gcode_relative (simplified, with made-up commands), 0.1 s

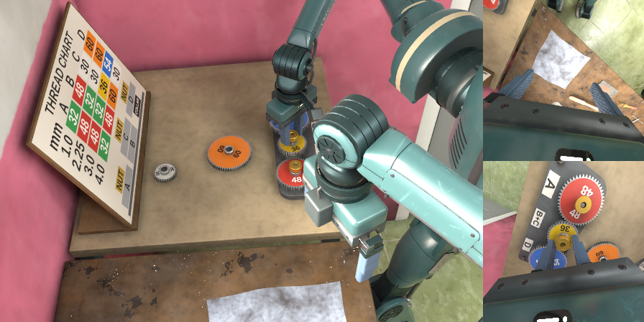R 251 -393 78, 0 0 -100, 96 29 0, 32. L 416 12 349, 0 0 -100, 0 100 0, 110. Base. Camera 665 317 979, -24 -59 -77, -89 45 -7

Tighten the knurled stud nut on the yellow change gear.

T1 G91 G1 X0.0 Y0.0 Z0.0 A-0.2 B-0.2 C9.0 S32.1
